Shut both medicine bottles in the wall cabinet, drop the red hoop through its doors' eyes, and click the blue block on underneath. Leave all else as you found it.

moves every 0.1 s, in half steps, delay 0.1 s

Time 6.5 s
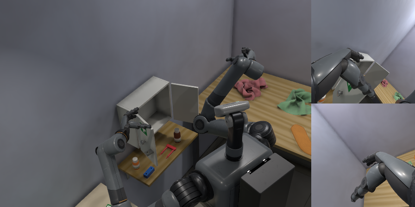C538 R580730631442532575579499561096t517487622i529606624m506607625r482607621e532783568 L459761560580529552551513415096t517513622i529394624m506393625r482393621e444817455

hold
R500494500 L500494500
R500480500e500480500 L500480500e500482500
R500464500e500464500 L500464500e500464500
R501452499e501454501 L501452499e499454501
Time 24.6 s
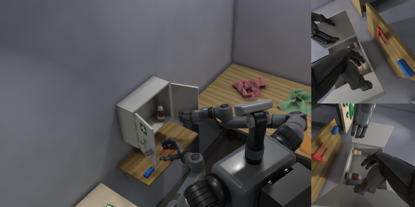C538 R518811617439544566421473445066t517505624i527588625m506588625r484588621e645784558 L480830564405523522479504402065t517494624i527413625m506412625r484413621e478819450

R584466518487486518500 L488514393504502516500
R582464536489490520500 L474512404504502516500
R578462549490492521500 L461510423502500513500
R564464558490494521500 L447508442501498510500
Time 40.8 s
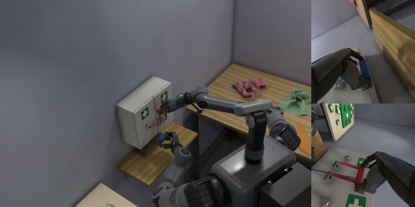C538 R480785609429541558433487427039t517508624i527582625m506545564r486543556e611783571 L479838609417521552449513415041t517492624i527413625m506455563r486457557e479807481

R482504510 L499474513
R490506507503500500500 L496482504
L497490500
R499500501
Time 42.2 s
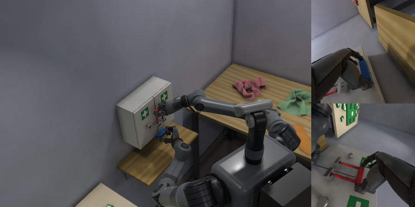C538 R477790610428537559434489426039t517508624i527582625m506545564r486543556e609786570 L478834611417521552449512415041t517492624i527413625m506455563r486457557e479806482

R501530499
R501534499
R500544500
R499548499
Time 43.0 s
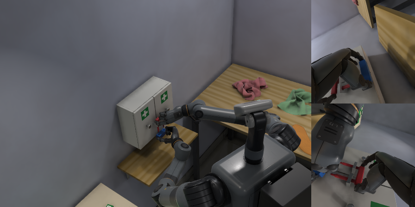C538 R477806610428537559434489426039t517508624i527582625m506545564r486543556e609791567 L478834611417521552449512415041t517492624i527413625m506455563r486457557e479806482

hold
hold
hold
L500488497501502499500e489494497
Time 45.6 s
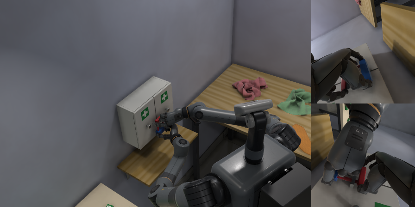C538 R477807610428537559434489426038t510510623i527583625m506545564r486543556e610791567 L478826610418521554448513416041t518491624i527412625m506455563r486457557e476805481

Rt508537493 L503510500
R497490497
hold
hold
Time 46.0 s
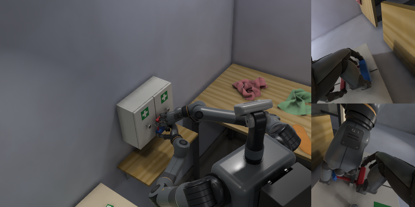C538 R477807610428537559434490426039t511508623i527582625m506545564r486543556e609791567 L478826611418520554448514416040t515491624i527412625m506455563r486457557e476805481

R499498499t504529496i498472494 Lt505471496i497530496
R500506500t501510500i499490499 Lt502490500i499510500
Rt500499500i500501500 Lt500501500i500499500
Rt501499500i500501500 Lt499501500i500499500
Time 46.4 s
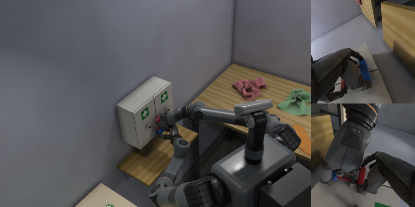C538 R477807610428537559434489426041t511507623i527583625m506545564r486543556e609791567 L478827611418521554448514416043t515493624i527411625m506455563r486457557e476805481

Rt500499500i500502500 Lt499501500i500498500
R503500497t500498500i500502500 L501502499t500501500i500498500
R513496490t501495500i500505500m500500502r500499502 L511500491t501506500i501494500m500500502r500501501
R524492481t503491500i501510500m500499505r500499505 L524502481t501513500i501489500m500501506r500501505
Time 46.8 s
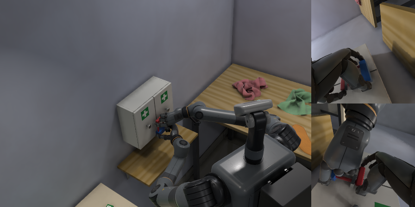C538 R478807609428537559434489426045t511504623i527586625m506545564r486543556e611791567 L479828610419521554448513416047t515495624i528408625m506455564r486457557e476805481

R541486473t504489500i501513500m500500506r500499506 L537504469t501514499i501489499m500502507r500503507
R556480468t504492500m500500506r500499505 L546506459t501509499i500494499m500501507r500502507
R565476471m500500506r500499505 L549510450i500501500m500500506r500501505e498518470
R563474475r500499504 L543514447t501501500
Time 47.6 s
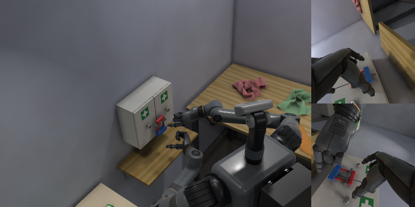C538 R498800600428537559434489426062t516493623i528599625m506544574r487540566e632789563 L493831594419521554447513416064t517509623i528400625m506456574r487460567e477812471

hold
hold
hold
L501500499
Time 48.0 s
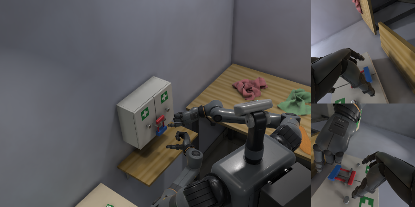C538 R498800600428537559434489426062t517493623i528599625m506544575r487540567e632789563 L493831594419521554447513416064t517509623i528400625m506456574r487460567e477812471

hold
hold
hold
hold
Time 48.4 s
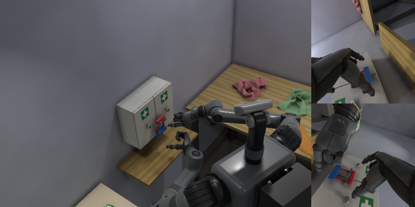C538 R498800600428537559434489426062t517493623i528599625m506544575r487540567e632789563 L493831594419521554447513416064t517509623i528400625m506456574r487460567e477812471

hold
hold
hold
hold
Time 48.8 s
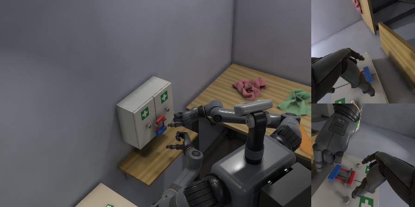C538 R498800600428537559434489426062t517493623i528599625m506544575r487540567e632789563 L493831594419521554447513416064t517509623i528400625m506456574r487460567e477812471

done
